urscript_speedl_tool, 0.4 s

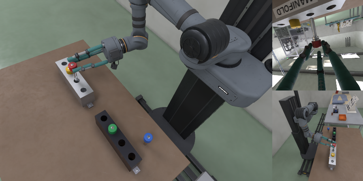R -191 534 483, -89 14 -44, 45 51 -74, 39. Base. Camera 726, 10 82 57, 99 -12 0

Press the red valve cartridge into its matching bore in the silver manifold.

speedl(in_tool([0.049, 0.028, 0.007, 0.00, 0.00, 0.00]), a=5)
rq_move(216)
set_base([0.000, 0.000, 0.000])
